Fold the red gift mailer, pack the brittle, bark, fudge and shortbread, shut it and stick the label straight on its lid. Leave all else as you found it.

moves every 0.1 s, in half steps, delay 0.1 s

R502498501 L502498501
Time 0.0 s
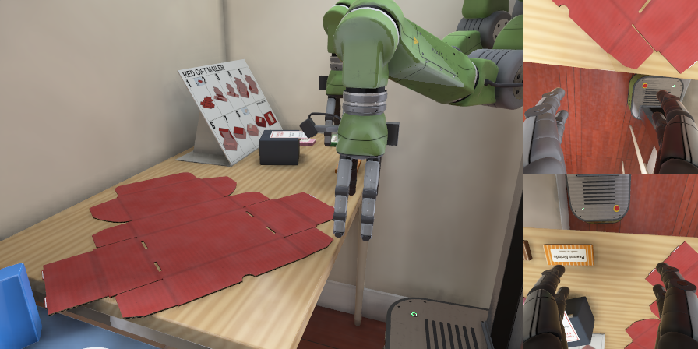C520 R548559477500600500468500405126t518426647i518574647m482574647r482426647e614524506 L538565387500600500532500595126t518574647i518426647m482426647r482574647e603522422

hold
hold
Le498518499
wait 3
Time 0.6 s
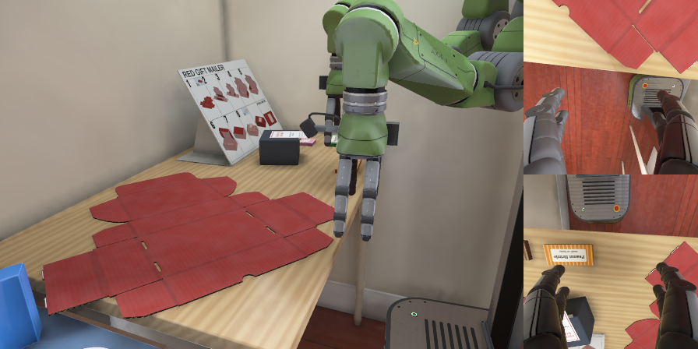C520 R548559477500600500468500405126t518426647i518574647m482574647r482426647e614524506 L538565387500600500532500595126t518574647i518426647m482426647r482574647e603523421

B499501500
B497507499
B494515498
B490523497
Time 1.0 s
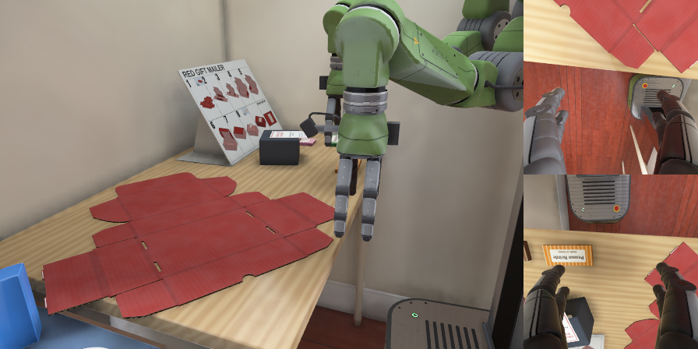C520 R548559476500600500468500405126t518426647i518574647m482574647r482426647e614524505 L538564386500600500532500595126t518574647i518426647m482426647r482574647e603523420

B486530497
B483538496
B480544495
B478549494
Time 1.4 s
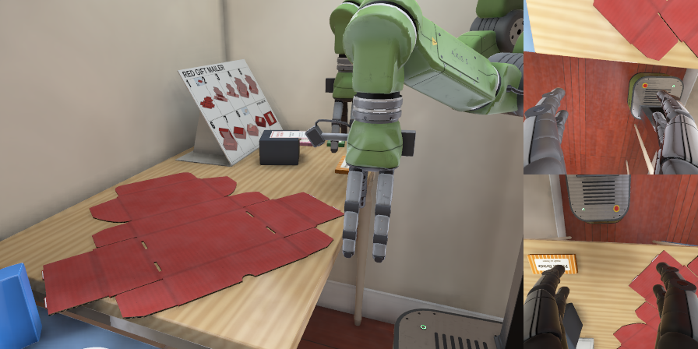C520 R550559464500600500467500406126t518426647i518574647m482574647r482426647e616524492 L538565374500600500533500594126t518574647i518426647m482426647r482574647e604523407

B476554493
R502500501 B475558493
B473560493
B473561493
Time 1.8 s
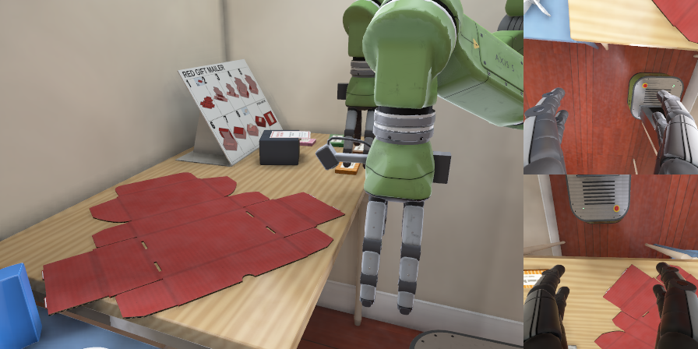C520 R552559438500600500465500406126t518426647i518574647m482574647r482426647e618524468 L539565347500600500535500594126t518574647i518426647m482426647r482574647e605523383

B473562493
B473561493
Le499518498 B473559493
B475555493
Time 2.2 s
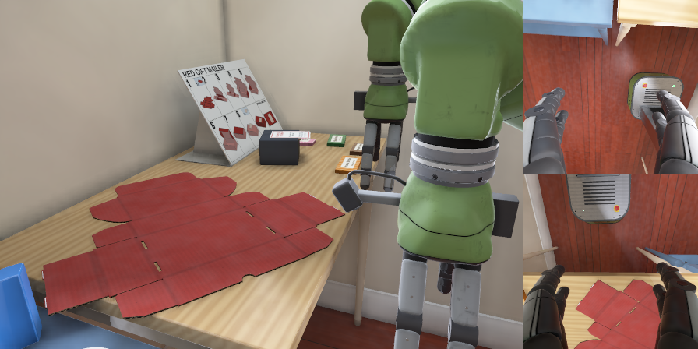C520 R554559410500600500463500407126t518426647i518574647m482574647r482426647e621524439 L539565320500600500537500593126t518574647i518426647m482426647r482574647e606523355

B477551494
B480546494
B482540495
B485533496
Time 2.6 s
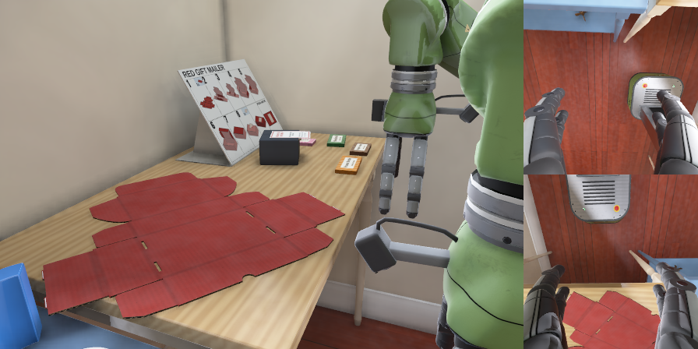C520 R555559388500600500461500408126t518426647i518574647m482574647r482426647e623524415 L538565299500600500539500592126t518574647i518426647m482426647r482574647e606524331

B488526497
B492518498
B495510499
hold
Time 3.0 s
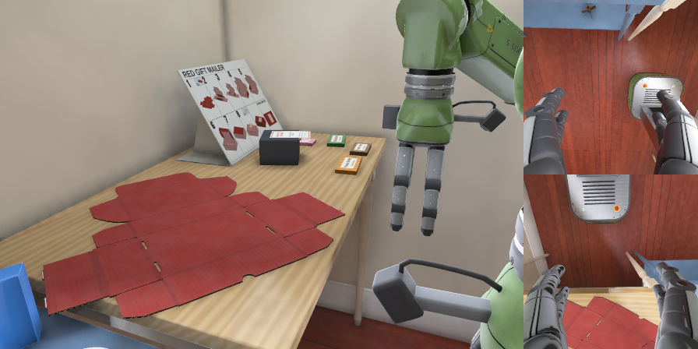C520 R556559378500600500460500408126t518426647i518574647m482574647r482426647e624524403 L538565288500600500540500592126t518574647i518426647m482426647r482574647e606524319

hold
hold
hold
hold
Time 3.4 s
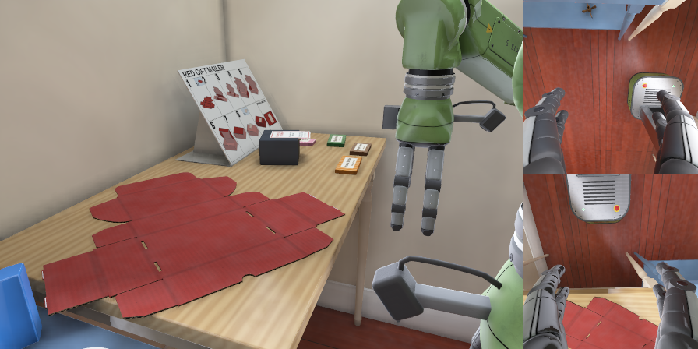C520 R556559379500600500460500408126t518426647i518574647m482574647r482426647e624524402 L538565289500600500540500592126t518574647i518426647m482426647r482574647e606524318

hold
hold
Le498516500
hold
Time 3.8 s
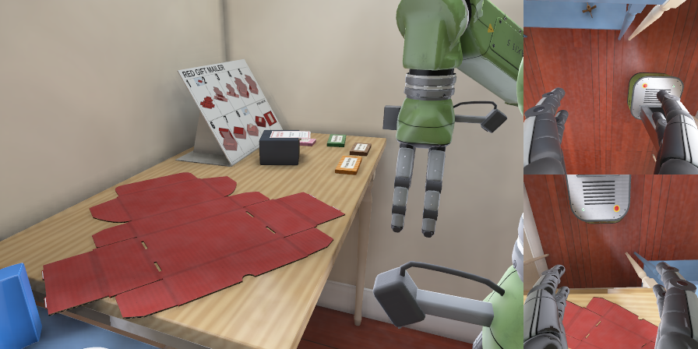C520 R556559378500600500460500408126t518426647i518574647m482574647r482426647e624524402 L538565288500600500540500592126t518574647i518426647m482426647r482574647e606524318

hold
E493501
E471506
E438513
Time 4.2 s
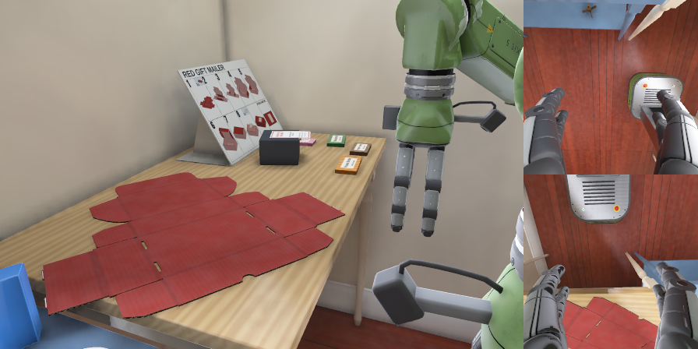C520 R556559378500600500460500408126t518426647i518574647m482574647r482426647e624524402 L538565289500600500540500592126t518574647i518426647m482426647r482574647e606525318

E408519
E393522
E398521
E422516
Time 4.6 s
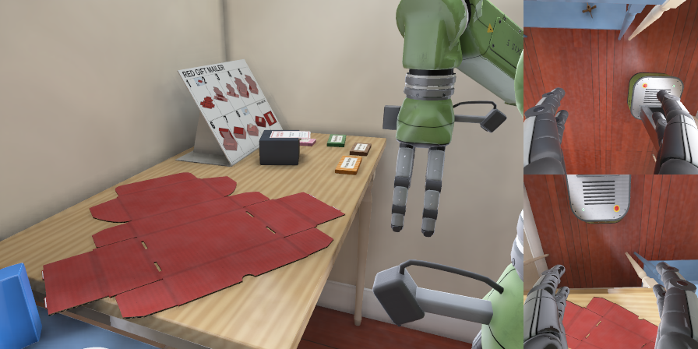C520 R556559378500600500460500408126t518426647i518574647m482574647r482426647e624524402 L538565289500600500540500592126t518574647i518426647m482426647r482574647e606525318

hold
hold
hold
hold
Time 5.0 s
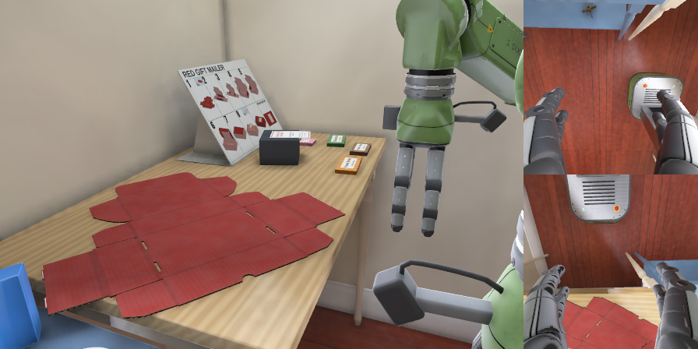C520 R556559378500600500460500408126t518426647i518574647m482574647r482426647e624524402 L538565289500600500540500592126t518574647i518426647m482426647r482574647e606525318

hold
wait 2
B503500500
B512500500
B525500500
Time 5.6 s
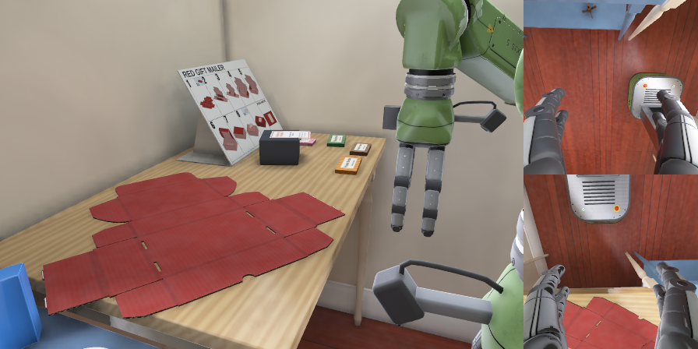C520 R556559378500600500460500408126t518426647i518574647m482574647r482426647e623524402 L538565289500600500540500592126t518574647i518426647m482426647r482574647e605525318

B537500500
B545499500
B549499501
B546500501
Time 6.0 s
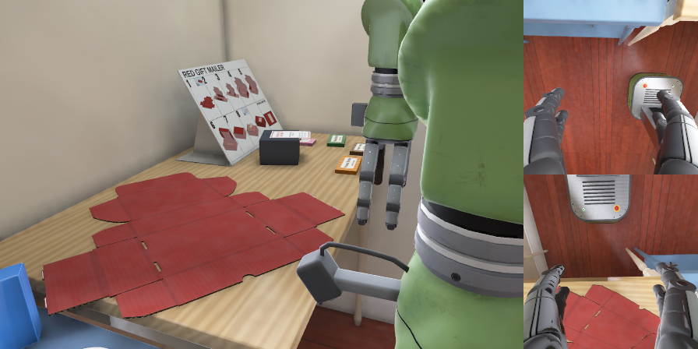C520 R543559384500600500460500408126t518426647i518574647m482574647r482426647e610524407 L525565294500600500540500592126t518574647i518426647m482426647r482574647e592525323

B538500500
B527500500
B513500500
hold
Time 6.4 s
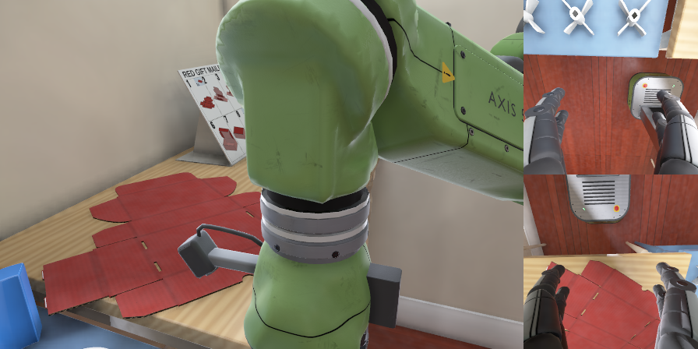C520 R527559391501600500460500408126t518426647i518574647m482574647r482426647e595524414 L509565301501600500540500592126t518574647i518426647m482426647r482574647e577525330

L508496499
hold
hold
hold
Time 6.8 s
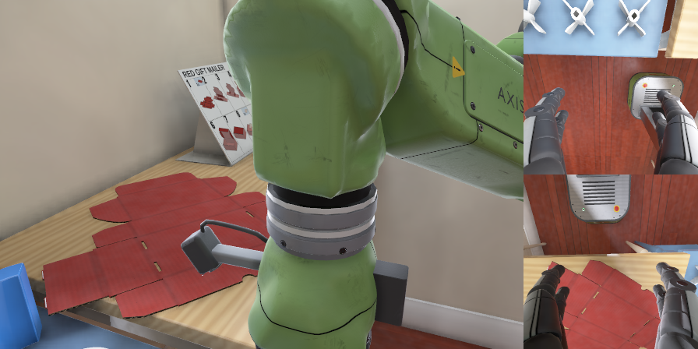C520 R527558390500600500461500408126t518426647i518574647m482574647r482426647e595524414 L510564301500600500540500592126t518574647i518426647m482426647r482574647e577525330

hold
hold
hold
R495498519502502506500t500502500i500499500m500499500r500501500 L473496540497528508500t500498500i500502500m500502500r500498500e497498503
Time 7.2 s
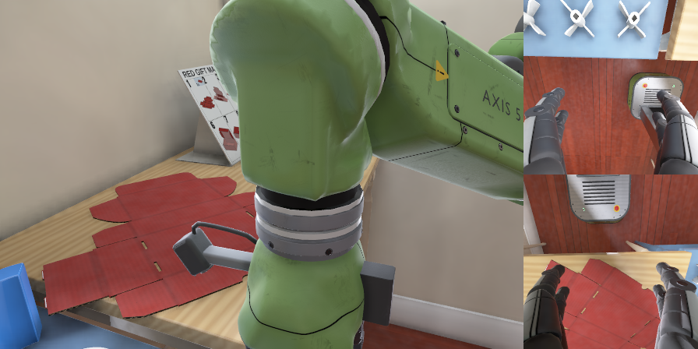C520 R526559391500600500460500408126t518426647i518574647m482574647r482426647e594524414 L508565301500600500540500592126t518574647i518426647m482426647r482574647e576525330

R483500542502504510500t500507500i500493500m500493500r500507500e503504512 L441496580495558513500t500493500i500507500m500507500r500493500e488508507
R476502551502506510500t500512500i500488500m500488500r500512500 L427496599493570514500t500488500i500512500m500512500r500488500
R476502551502506510500t500511500i500489500m500489500r500511500e504502514 L424494598494572516500t500489500i500511500m500511500r500489500e485510504
R477500549505506511500t500509499i500490499m500490499r500510499 L425494595494572518500t500491500i500511500m500511500r500489500
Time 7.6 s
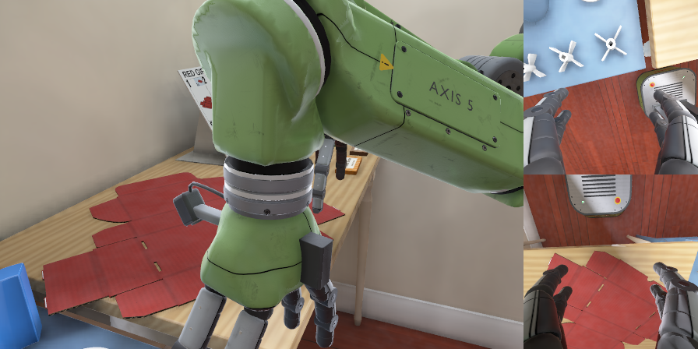C520 R523559398495600502458499409118t518433647i518567647m482567647r482433647e595525416 L498565314493600498567506574118t518567647i518433647m482433647r482567647e574526331

R479500548505506511500t500506500i500489500m500489500r500511500 L427494594494570518500t500494500i500511500m500511500r500489500
R480500545503506512500t500505500i500489500m500489500r500511500 L430494595494570516500t500495500i500511500m500511500r500489500
R479500548503506512500t500505500i500488500m500488500r500512500 L428492596494572516500t500495500i500511500m500511500r500489500
R477502549505506511500t500506500i500489500m500489500r500511500 L428494596496570517500t500494500i500511500m500511500r500489500
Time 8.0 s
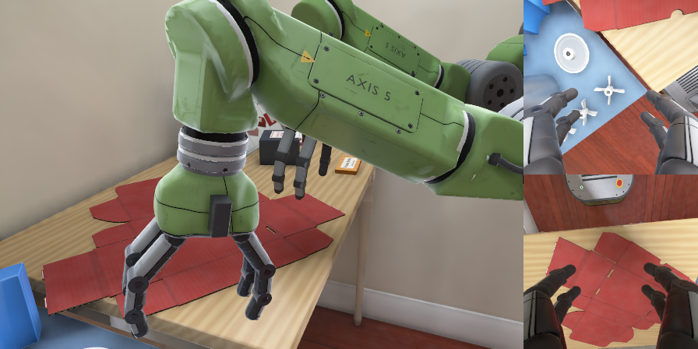C520 R517559408488599504454498411095t518443647i518554647m482554647r482446647e595527419 L482564335481598499594518529095t518557647i518446647m482446647r482554647e566528334

R477502549505504511500t500507500i500496500m500496500r500504500 L427494594494570518500t500492500i500504500m500504500r500496500
R479502548505504511500t500508500i500496500m500496500r500504500 L427494594490570517500t500492500i500505500m500505500r500496500
R481500547503506512500i500499500m500499500r500501500 L427494594486568519500i500501500m500501500r500499500
R479500548503506512500t500506500i500484498m500484498r500516498 L428494596481566521500t500494500i500516499m500516499r500484499
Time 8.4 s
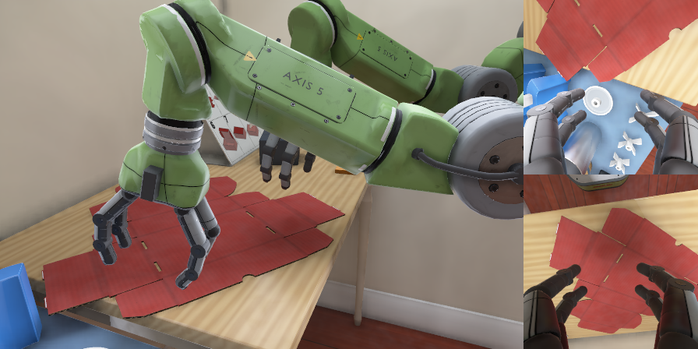C520 R512560419480598507451497413078t518451647i518545647m482545647r482455647e595529421 L465563355472596506593529478078t518549647i518455647m482455647r482545647e555529339

R479500548505506511500t500499500i500499500m500499500r500501500 L428494596477564523500t500501500i500501500m500501500r500498500
R479500548505506511500t500501500i500499500m500499500r500501500 L428494596475564524500t500497500
R479500548503506512500t500502500i500507501m500507501r500493501 L428492596475564524500
R478502546503506512500 L428492596475564524500
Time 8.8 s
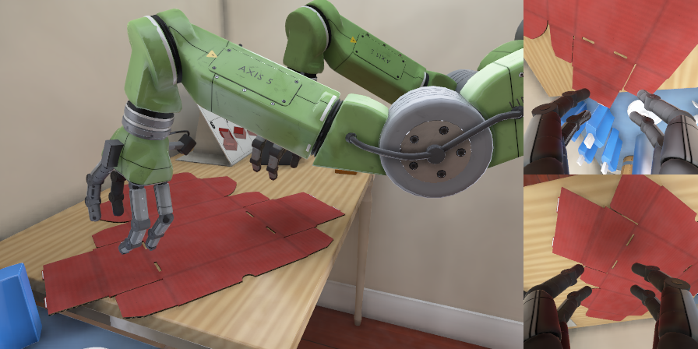C520 R507560428474596511448495415067t518455647i518538646m482538646r482462646e594531424 L451563373463593507571533438067t518545647i518462647m482462647r482538647e543526347

R478500546505506511500i500502500m500502500r500498500 L427494594475564524500
R479500548505506511500 L427494594473564524500
R481502547503506512500 L428494592474564526500
R479502548503506512500 L429492593476566525500
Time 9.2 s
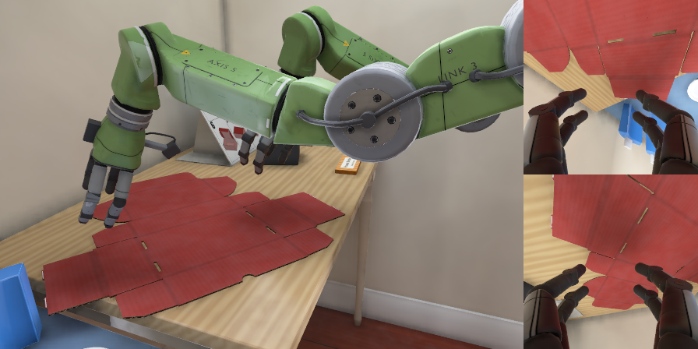C520 R501561440466593515444493417070t518457647i518543647m482543647r482457647e594533426 L433562396451587510523524406070t518543647i518457647m482457647r482542647e532520358

R480500544504504509500 L435492587477560523500
R489498526502502506500 L460492554485538515500
L488496518
R504498498 L502496499
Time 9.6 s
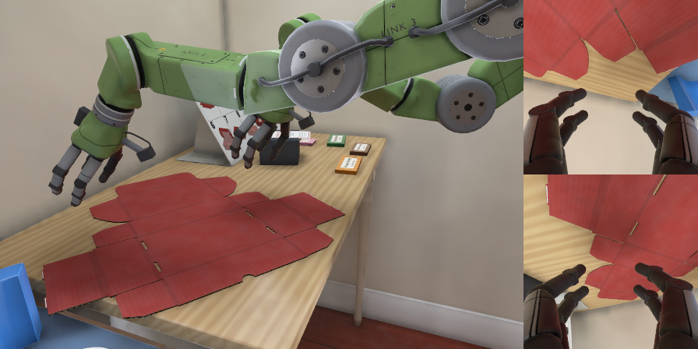C520 R497561449461591517442491419070t518457647i518543647m482543647r482457647e592533428 L419561414445582517482508402070t518543647i518457647m482457647r482542647e522509366

hold
hold
hold
R500504500e496498502 L500504500e496512502
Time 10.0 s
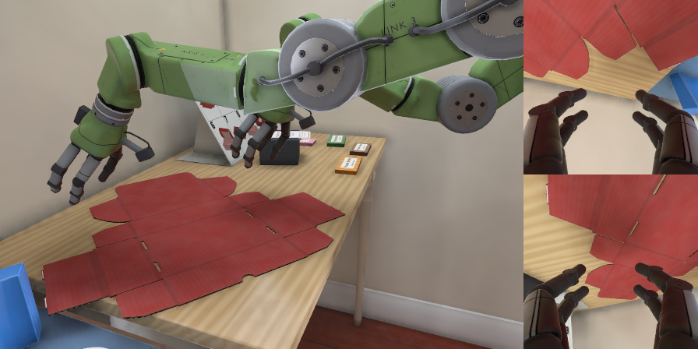C520 R497561449461590517442491419070t518457647i518543647m482543647r482457647e593534428 L419560414444581518481508402070t518543647i518457647m482457647r482542647e522509366

R502516499 L502516499e496526502
R502532499e496540502 L504532498e498536501
R502542499e496552500 L502542499e498542501
R502546499e498550501 L502546499e496544502
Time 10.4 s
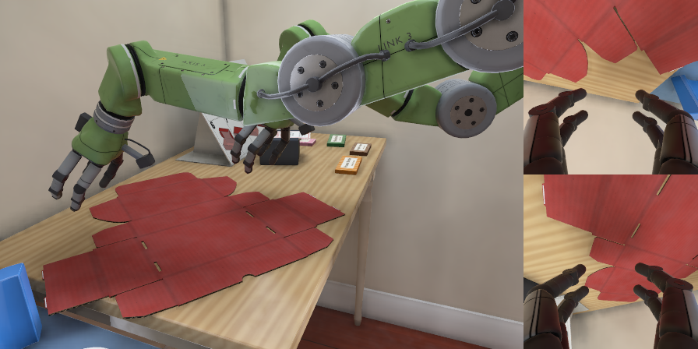C520 R497564449461590517442491419070t518457647i518543647m482543647r482457647e593537428 L419563414444581518481508402070t518543647i518457647m482457647r482542647e522514366

R502540499e498542501 L502538499e498536501
R502524499e498526501 L504524498e498522501
Le500506500
hold
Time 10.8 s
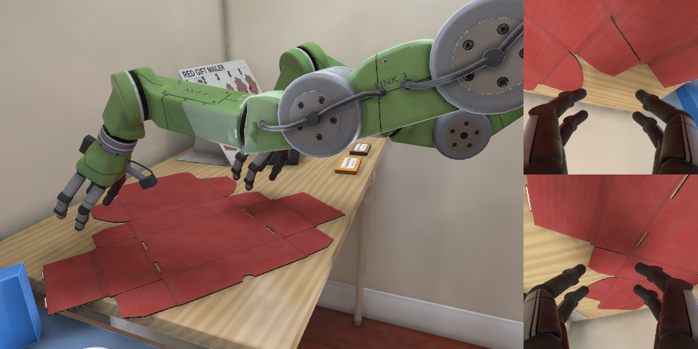C520 R497574449461590517442491419070t518457647i518543647m482543647r482457647e593546428 L419573414445581518481508402070t518543647i518457647m482457647r482542647e522523366

hold
hold
hold
R503526501 L503524503
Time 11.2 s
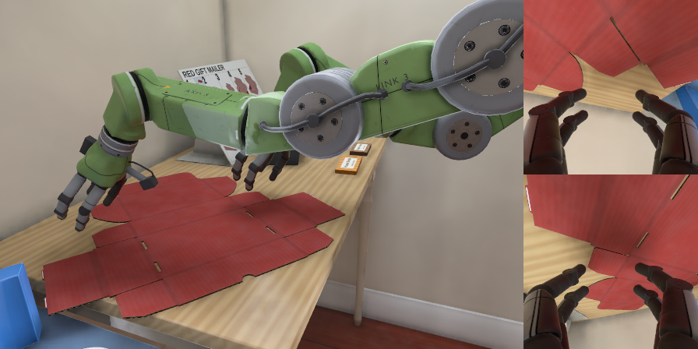C520 R497573449461590517442491419070t518457647i518543647m482543647r482457647e593546428 L419573414444581518481508402070t518543647i518457647m482457647r482542647e522523366

R503550503 L504546505
R503550501 L506548504
R501534497 L504532500500500500500
R503516486 L513516494500500496500
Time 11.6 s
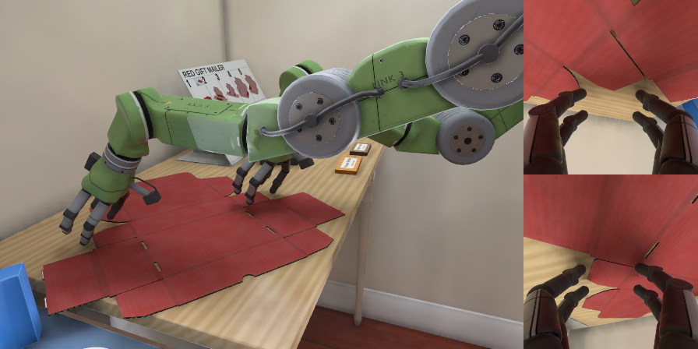C520 R497582449461590517442491419070t518457647i518543647m482543647r482457647e595548428 L419582414445581518481508402070t518543647i518457647m482457647r482542647e522523367

R506506478 L525504487500500489500
R515506489 L543504479498500479500
R527506508 L556504474498500475500
R534504518 L564504471498500479500t501501500
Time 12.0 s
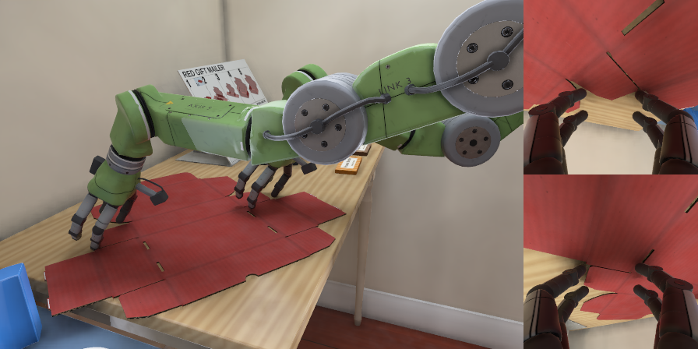C520 R499583447461590518443491419068t518459646i518543647m482543647r482457647e596549427 L426583412453587517481509402069t518542647i518457647m482457647r482542647e523525365

R535504520 L568504471497500488500
R534504518t501496501 L568504471499500494500t501502500
R531504517 L566504472
R530504513t501495501e512502502 L564504472e550550474
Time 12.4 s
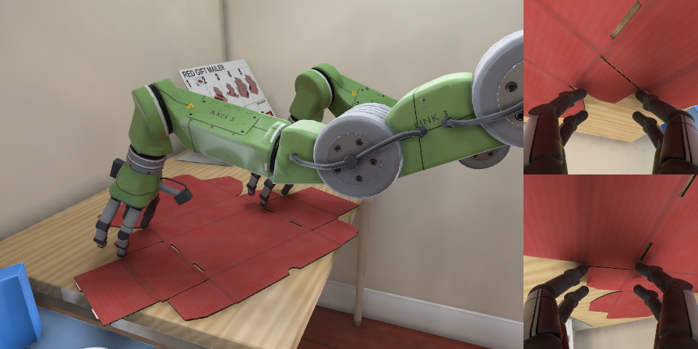C520 R505583451461590518443491419067t518460646i518543647m482543647r482457647e602550428 L439583405459590516482510402070t518543647i518457647m482457647r482542647e532533361

R529506512t501494500 L564504472
R527506512 L567504473
R527506512t501494500 L567504473
R526506511t501494500 L567504474
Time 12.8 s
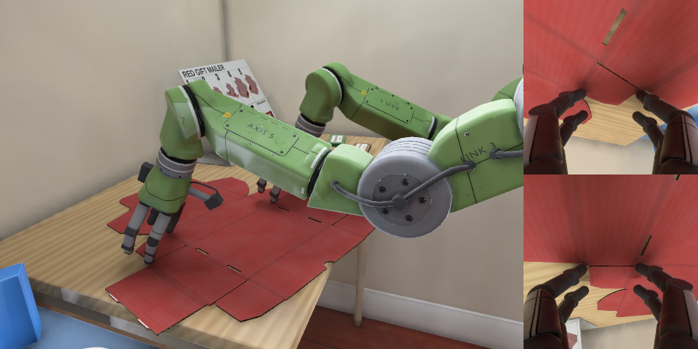C520 R510583453461590518442491419068t518458646i518543647m482543647r482457647e606551428 L453583400459590516482510402070t518543647i518457647m482457647r482542647e543543355

R525506509 L567504474
R525506507 L567504473
R525506507 L565504474
R524506505 L565504474t501500500
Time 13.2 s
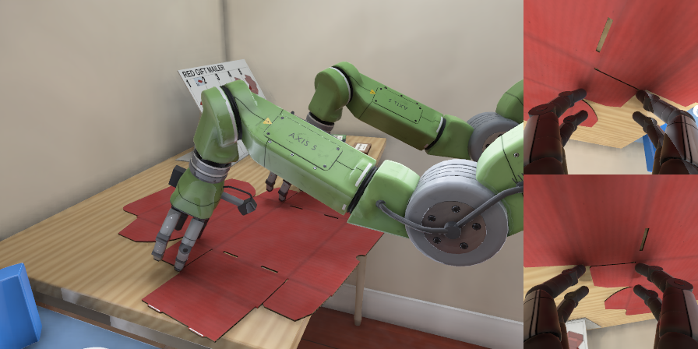C520 R515583455461590518443491419070t519457646i518543647m482543647r482457647e610552427 L467583394459590516482509402070t518543647i518457647m482457647r482542647e555548349

R525506502 L567504473
R524506501 L568504475
R522506501t501496501 L568504475
R522506499 L567504473
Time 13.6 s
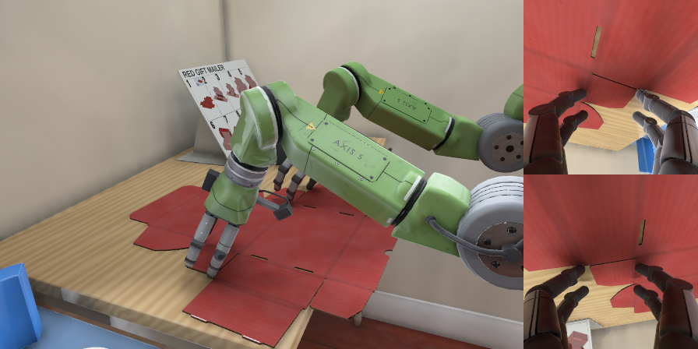C520 R519583456461590518443491419071t519456646i518543647m482543647r482457647e614552426 L480583389459590516482509402070t519543647i518457647m482457647r482542647e567552343

R521506498t501497501 L563504475
R516506497 L547504482
R511504500 L528502488t500501500
R505494502t501498500 L510490493
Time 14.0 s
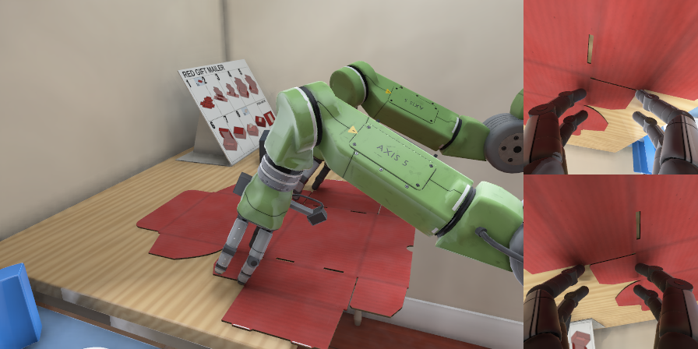C520 R522583455461590518443491419071t519456647i518543647m482543647r482457647e617552426 L491583385459590516482509402069t519543646i518457647m482457647r482542647e578553337

R499482503497500497500 L493476499500502496500
R488468488487492475500t500500499 L461458506504508479500
R476464465478484453500t499503500 L429448513509516461500e365454551
R458484437481472445500t499503500 L399456517517526454500
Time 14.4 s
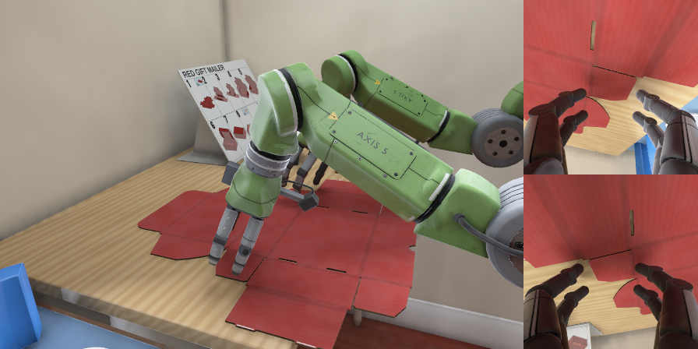C520 R521579454471595511445493417073t519454647i518543647m482543647r482457647e611550427 L487577385470593520479514403070t519543646i518457647m482457647r482542647e572551340

R451510421487464449500 L383476522522530456500
R471512443493474468500 L397488518520528461500
R492498477 L413484515519524468500
L433486516518520475500
